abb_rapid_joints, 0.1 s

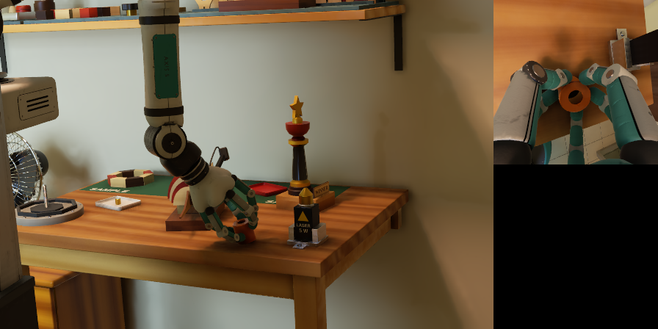R joints 49 58 124 0 -40 108, 391 -381 40, 41 -47 -78, -88 -44 -20, 36, tips 0 -21 145, 19 -6 145, 14 19 145, -19 28 146, -28 -10 145. Torso joints 869. Base. Camera -1181 -877 510, 94 29 -20, 28 -96 -6
MoveAbsJ [49.1,57.6,124.0,-0.1,-40.4,108.4], vmax, fine, tool0;
g_MoveTo 36.1;
Set_thumb [0.0,-21.0,145.1];
Set_index [19.2,-6.0,145.4];
Set_middle [13.9,19.2,145.3];
Set_ring [-18.6,27.8,145.6];
Set_little [-28.4,-10.3,145.4];
Set_torso [868.8];
Set_base [0.0,0.0,0.0];

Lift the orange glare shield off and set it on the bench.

MoveAbsJ [49.1,57.5,124.1,-0.1,-40.3,108.4], vmax, fine, tool0;
g_MoveTo 21.2;
Set_thumb [0.0,-10.5,139.6];
Set_index [8.2,1.5,138.9];
Set_middle [4.4,1.7,134.3];
Set_ring [-14.6,3.8,135.1];
Set_little [-14.4,6.7,135.9];
Set_base [0.0,0.1,0.0];
